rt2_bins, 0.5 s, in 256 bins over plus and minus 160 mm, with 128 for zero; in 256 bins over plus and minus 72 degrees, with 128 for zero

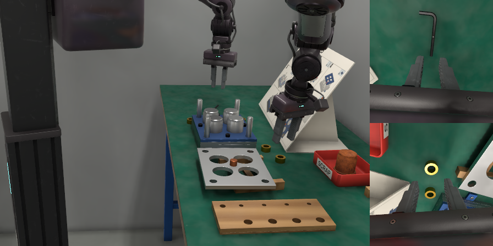R 500 -167 73, -1 20 -98, -100 -5 0, 41. L 559 282 89, 0 0 -100, -69 72 0, 25. Base. Camera -188 -948 488, 42 83 -36, 90 -44 4

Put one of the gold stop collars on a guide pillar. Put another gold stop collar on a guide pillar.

0 129 128 109 128 128 128 161 129 61 166 119 135 152 163 128 128 128
